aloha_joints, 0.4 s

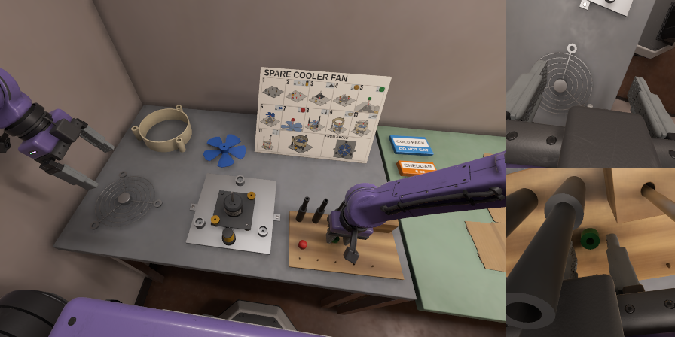R joints 125 30 23 125 -76 -41 86, 375 -199 36, 0 0 -100, 0 -100 0, 36. L joints 149 103 50 116 -27 -127 -13, 381 396 273, 6 -37 -93, -99 -17 1, 94. Torso joints 775. Base. Head 8 54. Camera 122 10 682, 58 8 -81, 13 -99 0
[2.605, 1.805, 0.881, 2.024, -0.477, -2.210, -0.225, 1.00, 2.184, 0.518, 0.397, 2.187, -1.325, -0.721, 1.493, 0.39, 0.775, 0.000, 0.000, 0.000, 0.134, 0.942]

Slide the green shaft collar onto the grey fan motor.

[2.604, 1.806, 0.882, 2.025, -0.477, -2.212, -0.224, 1.00, 2.144, 0.496, 0.389, 2.166, -1.372, -0.688, 1.518, 0.39, 0.775, 0.000, 0.000, 0.000, 0.134, 0.942]
